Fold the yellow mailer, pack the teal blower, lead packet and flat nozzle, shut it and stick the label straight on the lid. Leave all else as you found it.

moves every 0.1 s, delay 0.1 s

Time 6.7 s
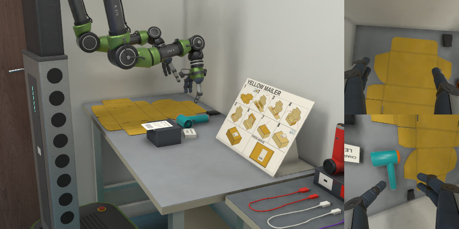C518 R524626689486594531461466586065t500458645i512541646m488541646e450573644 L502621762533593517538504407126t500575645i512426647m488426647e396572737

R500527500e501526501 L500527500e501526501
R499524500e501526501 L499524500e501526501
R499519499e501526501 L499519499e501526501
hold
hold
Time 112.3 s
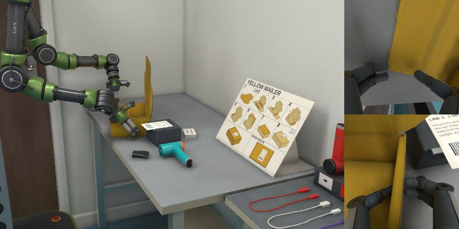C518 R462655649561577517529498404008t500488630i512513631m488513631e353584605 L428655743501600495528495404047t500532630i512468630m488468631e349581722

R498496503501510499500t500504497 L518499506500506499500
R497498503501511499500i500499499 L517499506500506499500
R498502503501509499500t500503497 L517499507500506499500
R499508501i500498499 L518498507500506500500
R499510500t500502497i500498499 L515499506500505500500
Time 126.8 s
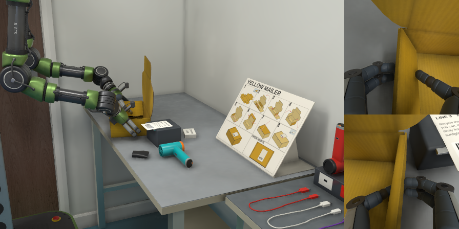C518 R462656650559577523535500406009t500487630i512512630m488513631e355584606 L451652712564576508515497401035t500534630i512482631m488482631e331585710

L500505504i500505500m500505500
Rt500501499 L500504503i500505500m500505500
L500504502i500505500m500505500
L500504502t500499500i500505500m500505500
Lt500498500i500501500m500501500
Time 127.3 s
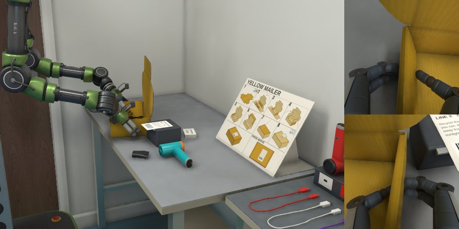C518 R462656650559577523535500406009t500486630i512512630m488513631e356584606 L451653713564576510517499401028t500534630i512488631m488489631e331585710

Lt500489497i500505497m500505497
Lt500482492i500510493m500510493
Lt500479489i500513491m500513491
Lt500486493i500512493
Lt500487495i500514493m500515493
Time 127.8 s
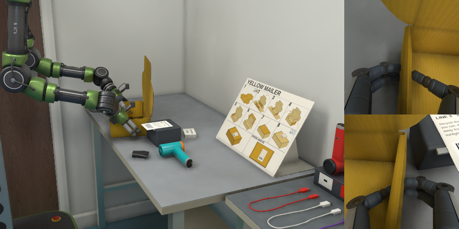C518 R462656650559577523535500406009t500486630i512512630m488513631e355584606 L451653713563577510517499401014t500523626i512492629m488492629e332585710

hold
L499502499498502498500m500514493
L500502498495504498500i500513493
L500503498494505498500
L500505497495504498500t500487493
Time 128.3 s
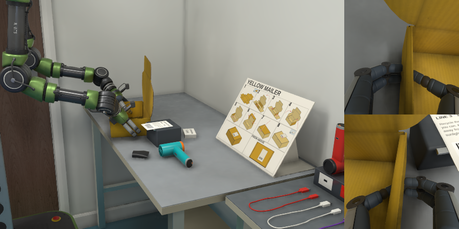C518 R462656650559577523535500406009t500487629i512513630m488513631e355584606 L451653714564576507515496401012t500523627i512494629m488494629e332585710

L500508497497503499500
Ri500498500 L499510497
L499512496
L499514496499500501500
L499514497500499501500i500510495m500510495
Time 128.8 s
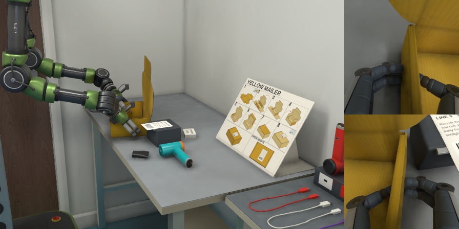C518 R462656650559577523536500407009t500487629i512513631m488513631e356584606 L451655714566575503512493401008t500520625i512496627m488496627e334585711

L498513497501499501500
Ri500497499 L498512497503498501500
L498511496503498502500
L498511496503498502500
hold
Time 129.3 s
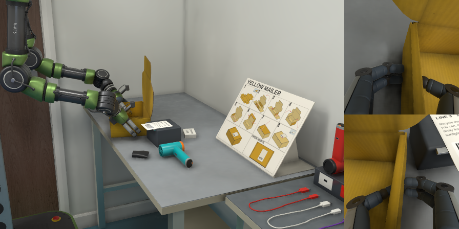C518 R462656650559577523535500406009t500487629i512513631m488513631e356584606 L451655715565576506514495401005t500519624i512497626m488496627e334585711

hold
hold
L499507498501498503500t500493498i500508497m500508497
L501504500501498505500t500496499i500506498m500506498
L501502501501498508500t500497500i500505499m500505499
L501500500502498510500t500498501i500503500m500504499
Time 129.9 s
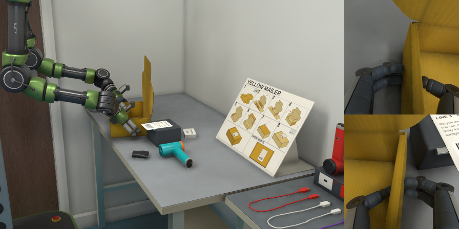C518 R462656650559577523535500406009t500486629i512512631m488513631e356584606 L451655715562578506515496401005t500519624i512497627m488497627e335585711

L501500500503497513500t500499501m500503499
Ri500498499 L501499500504495515500t500497500i500504499m500505498
L501499500507494512500i500504500
L501498500509494508500m500504499
Lm500505498
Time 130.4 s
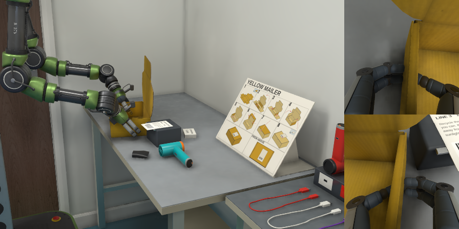C518 R462656650559577522535500406009t500486629i512512631m488513631e355584606 L451655715547587514521505402005t500520625i512498628m488498629e338584711

L501499500504498501500t500496500
L502500500501499500500i500504499
hold
hold
L501502499502500494500
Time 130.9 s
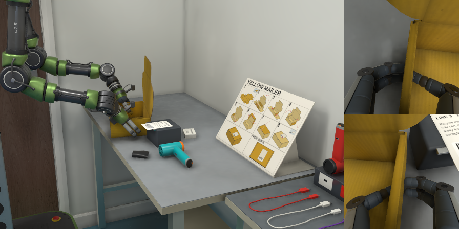C518 R462656650559577522535500406009t500486629i512512631m488513631e355584606 L451655715545587520523510403004t500519626i512498629m488498630e338584710

L501503500503499488500
L500504500503499489500
L500506500
L500511500501500498500
L500516500i500505498m500506497
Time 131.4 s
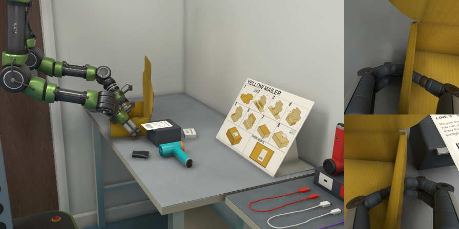C518 R462656650559577522535500406009t500486629i512512631m488513631e356584606 L451655715553582522525510404004t500519626i512498629m488498629e335585710

L500520500t500497500m500505498
L499523500
L499523500
hold
hold
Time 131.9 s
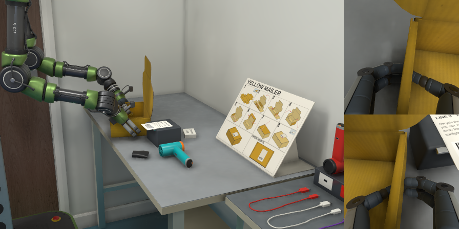C518 R462656650560577522535500406009t500486630i512512631m488513631e356584606 L451656715552582522526510404004t500519626i512498629m488497629e336584710

L499520500
hold
Ri500499499m500495499 L499519500t500496499i500506497m500507497
R501502501t500501500m500495500 L499514500t500492496i500509495m500509495
R501500501i500499500m500495500 L499508500t500491496m500510495
R501499501i500500501m500501500 L499504500i500509495
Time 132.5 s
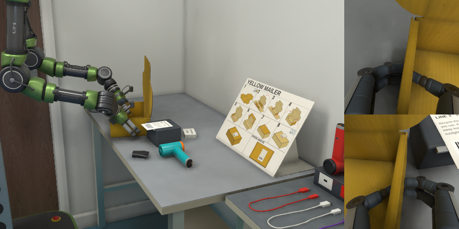C518 R462656650560577522535500406008t500486630i512513630m488509631e355584606 L451656715552583522525510404004t500519626i512498629m488498629e336585710

R501498501t500506497i500496499m500497498 L499501500
R501499502t500511493i500492496m500493495 L498501500501500496500
R502499503t500514490i500490494m500490494 L496501501501498496500
R503499505t500513491i500490494 L493501502501496497500
R504499508i500489494m500490494 L489502503501494497500
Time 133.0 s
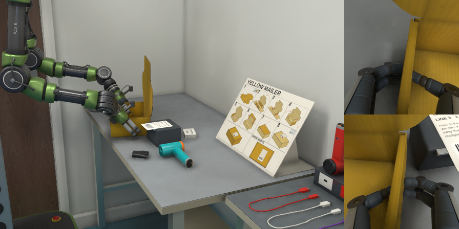C518 R462655651560577522535500406006t500488629i512512631m488509630e355584605 L451656716552582524527510404004t500519627i512498630m488498630e334585710

R504500510 L485502504500493497500
R505500511 L483502503500492498500
R506500509499501499500 L483502501500492498500
R506500507 L484502498501492498500
R506501504 L486503496501493498500
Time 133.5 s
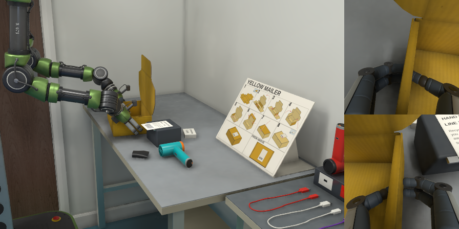C518 R464655654559576526538502407005t500487629i512509630m488508630e359584606 L447656718550582529537510408004t500519627i512498630m488498631e329585709

R505501503i500493496 L489503495
Lm500511492
R503501501496505498500 L493503495500499499500
hold
hold
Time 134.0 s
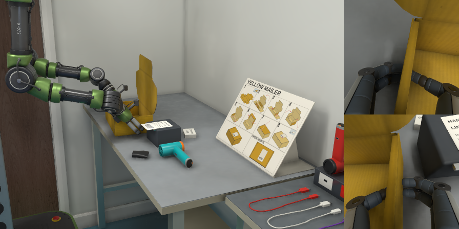C518 R465655655558577528540503408005t500486629i512508630m488507630e360585606 L445656719549581532542510410004t500518627i512498631m488497631e327585709

L494502495501500499500
hold
hold
Rt500511493i500496497m500494496 Lt500494496i500508494m500509494
Rt500504498i500499499m500498499 Lt500498499i500503498m500503498
Rt500499500i500501500m500501500 Lt500501500i500499500m500499500
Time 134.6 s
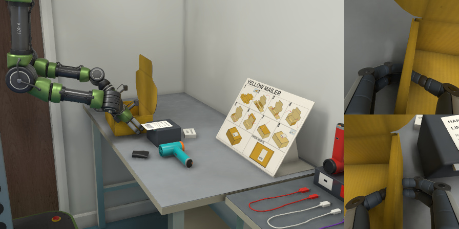C518 R465655655558577527540503408005t500485630i512508629m488507630e360585606 L444656718549581532543510410004t500519627i512497631m488497631e327585709

Rt500498500i500503500m500503500 Lt500502500i500498500m500498500
Rt500498499i500504500m500504500 Lt500504500i500498499m500498499
Rt500498499i500505500m500505500 Lt500505500i500498498m500498498
Rt500490499i500514501m500515501 Lt500513504i500483498m500486497
Rt500480503i500521502m500520502 Lt500520516i500474498m500470498
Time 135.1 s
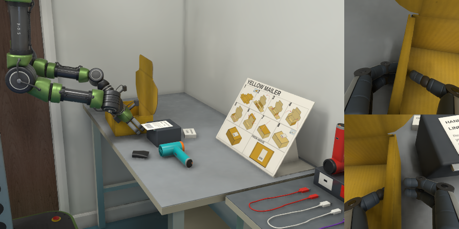C518 R466655655559577525537501407019t500478630i512515630m488514630e360585606 L444656717549581533542511410019t500525628i512489631m488489631e326585709

R499500501t500469514i500526513m500527513 Lt500525517i500462510m500459509
Rt500482514i500521514m500522514 Lt500517512i500475514m500474514
Rt500493509 Lt500517507i500488511m500490511
Rt500503502i500504504 Lt500520504m500502505
Ri500502502m500506503 L500508499t500521502
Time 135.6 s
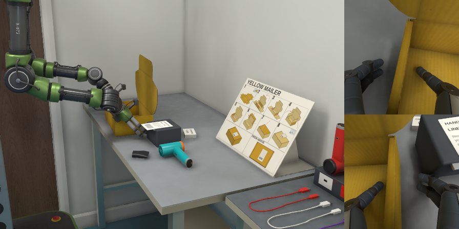C518 R465655655560576523536499407069t500454644i512542644m488539644e359584606 L443654718551580532543509410069t500541645i512456644m488455644e325585709

Rt500502500i500502501m500506502 Lt500521501
Ri500502501m500507502 L500510499501501502500t500520499
R501502501500501500500m500508502 L501508499500504500500t500519498
R500500502501503500500m500509502 L502506499499507497500
R499499503501504500500m500510501 L504504500498509495500t500512497
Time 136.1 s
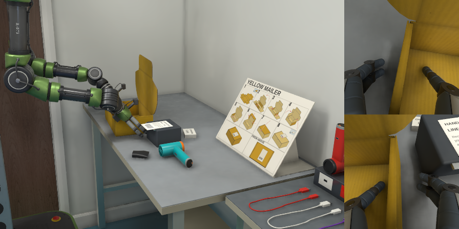C518 R465654656561577522535499406069t500456644i512543646m488540645e359585605 L444654718554579528540505408085t500559646i512457645m488457645e325585709

R497495503501504500500i500500499m500509501 L504498500497510494500
R493480501500503503500m500508500 L499481498497508498500t500501498
R488462498498502506500m500501499 L492464497497504502500t500489500
R485449491498500509500m500496499 L486451498497502507500t500484501
R485446484497499511500m500495499 L480449501496501509500t500484501
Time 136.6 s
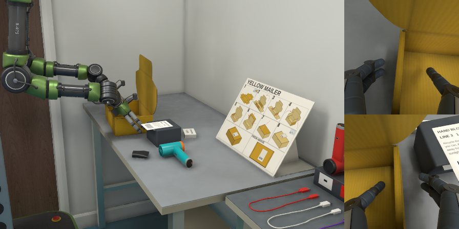C518 R462644655557580519531500405072t500456644i512543645m488547645e355584604 L443645717557580519531500405082t500556645i512457645m488457645e322585708

R487450473498499513500m500496500 L475452510494501511500t500488499
R492455462498498515500 L471457519493501512500
R500465451499498515500 L465464527493502512500t500497499
R507473443499499513500 L458472530493502510500
R512482439499499512500 L452482532495501509500
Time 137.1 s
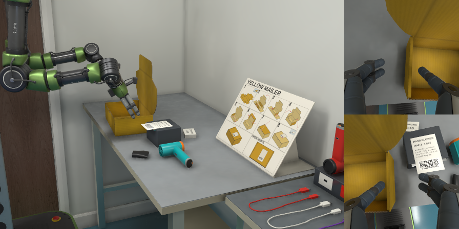C518 R459627639539590519533505406070t500456644i512543645m488543645e357584608 L430628724544589510529496404070t500544644i512457645m488457645e319585707

R514487440498499510500 L449488531496501507500
R511492456 L447491531497500507500
R506496476499500504500 L449493529497500506500
L464496521
hold
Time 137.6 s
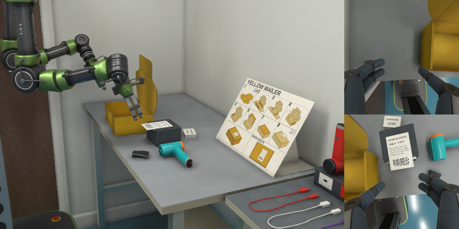C518 R463623623530594518533507406070t500456644i512543645m488543645e367585609 L409624736536593505529494405070t500544644i512457645m488457645e314585701

L494500504
L499500501500500501500
hold
hold
hold
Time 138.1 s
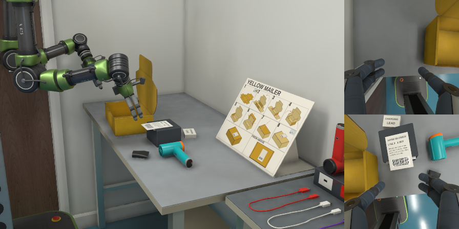C518 R463623623530594517533507406070t500456644i512543645m488543645e368585609 L408624738535594505529494404070t500544644i512457645m488457645e314585701

R499495500e499496500 L498495500e500496500
R499488500e499488500 L498488500e500488500
R499478500e500480500 L499478500e500480500
R499470500e500475500 L499471499e501475500
R499468499e501474500 L499468499e501474501
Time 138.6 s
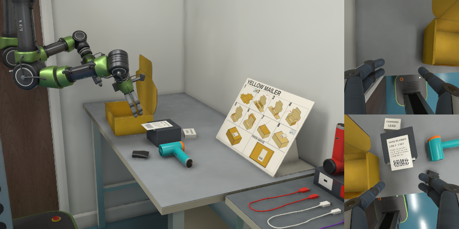C518 R463617623530594517533507406070t500456644i512543645m488543645e368580609 L408618737535594505529494405070t500544644i512457645m488457645e314579701

R499470499e500474500 L499470500e501474500
R499473499e500474500 L499473500e501474500
R499473500e500474500 L499473500e500474500
R499474500e500474500 L499474500e500474500
R499475500e499474500 L499475500e500474500
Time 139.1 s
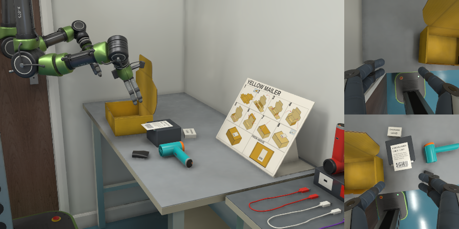C518 R463605623530594517533507406070t500456644i512543645m488543645e368569609 L408606737535594505529494404070t500544644i512457645m488457645e314568701

R499481500e498474500 L499481500e499474499
R499489500 L499489500
hold
hold
hold
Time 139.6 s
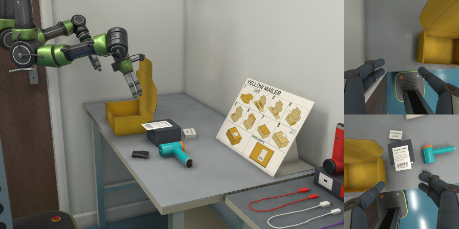C518 R463601623530594517533507406070t500456644i512543645m488543645e368562609 L408601738535594505529494405070t500544644i512457645m488457645e314562701

hold
hold
L499499499 B500499500
B505493500
B512481500
B521467500
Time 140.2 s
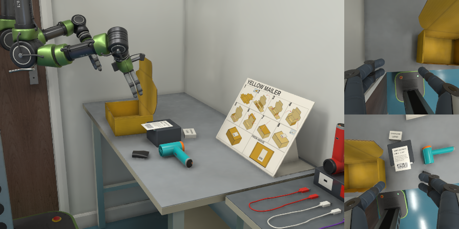C518 R465600622531594517533506406070t500456644i512543645m488543645e371562607 L410601736535593504529493405070t500544644i512457645m488457645e317562699

B527457500
B531451500
B531451501
B528456501
B521466500
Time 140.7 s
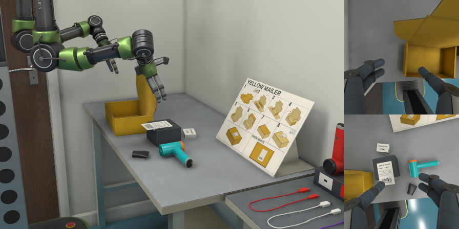C518 R492601606530594518533507406070t500456644i512543645m488543645e395562592 L436601720534594505529495405070t500544644i512457645m488457645e341562684

B513479500
hold
hold
hold
hold
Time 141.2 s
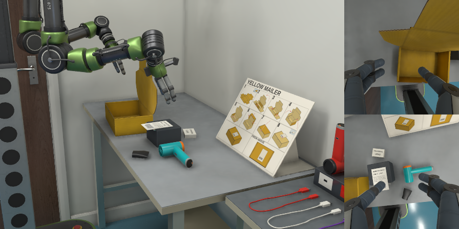C518 R494600604530594517533506406070t500456644i512543645m488543645e399562589 L439601718535594505529494405070t500544644i512457645m488457645e346562681

hold
R504501497500500500500
hold
hold
hold
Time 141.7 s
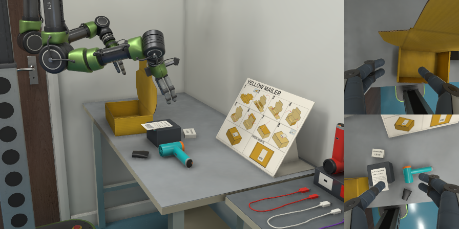C518 R496601603530594517533507406070t500456644i512543645m488543645e400562589 L440601717535594505529494405070t500544644i512457645m488457645e346562681

hold
hold
hold
hold
Rt500497501i500502501m500502501
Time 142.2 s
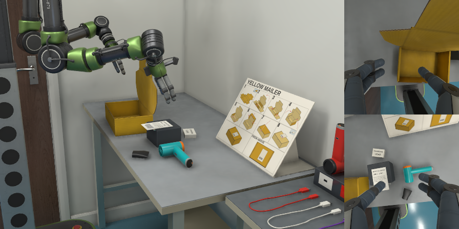C518 R495600603530594517533506406070t500456644i512543645m488543645e400562589 L440601717535594505529494405070t500544644i512457645m488457645e346562681

Rt500488503i500511503m500511502
Rt500480503i500521503m500520502
Rt500477501i500522501m500521501
Rt500481499i500519499m500520499
Rm500513499
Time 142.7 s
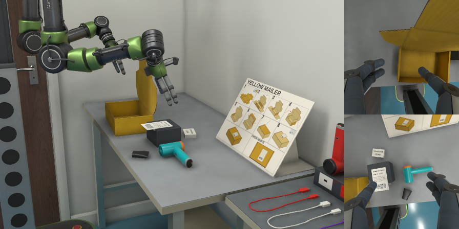C518 R495600603530594517533506406120t500430647i512568648m488567648e400562589 L440601717535594505529494405070t500544644i512457645m488457645e346562681

Rt500495499m500507499
hold
Rt500501500i500499500m500498500
R501510497497494498500t500510500i500490500m500490500 L495499510
R504525494492486495500t500512500i500488500m500488500 L490499524
R507538491487479492500t500511499i500489499m500489499 L487500537
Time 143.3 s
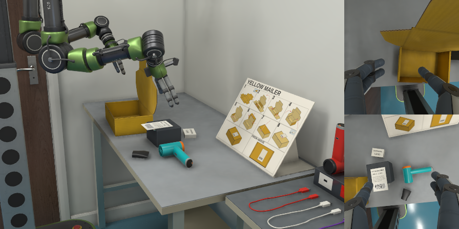C518 R496603602531594516539503408114t500434646i512565647m488565647e400562589 L439601720535594505529494405070t500544644i512457645m488457645e347562681

R509544490485476490500t500510499i500490499m500490499 L485500543
R509544490485475490500t500511500i500489500m500489500 L485500544
R509542490485475491500t500512500i500488500m500488500 L485499543
R508538489486475492500t500512500i500487500m500488500 L488499533
R508535489486474493500t500502500i500499500m500499500 L492499519
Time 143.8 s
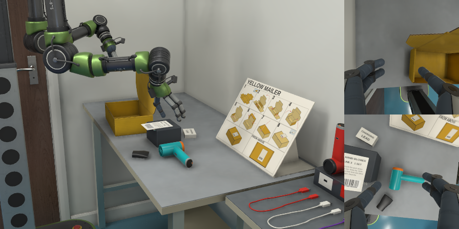C518 R500622598540591509568477430080t500451646i512548647m488548647e404562588 L433601738535593504529493405070t500544644i512457645m488457645e354562686

R507531490487473493500t500507500i500494500m500494500
R508526491487472494500t500505500i500495500m500495500
R506520491488472496500i500495500m500495500 L499500499
R506514492489472498500t500504500i500497500m500497500
R506508493489472499500t500513498i500490499m500490499
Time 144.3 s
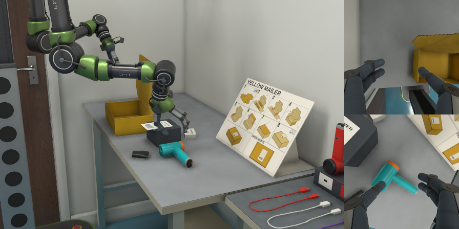C518 R504633594543590509587462468068t500458646i512542647m488542647e410562588 L432601740535594505529494405070t500544644i512457645m488457645e355562687

R505504495490472500500t500501500i500499500m500499500
R505500495490472501500t500497500m500501500
R504499495490472502500
R504501495490472502500
R503504495491473503500
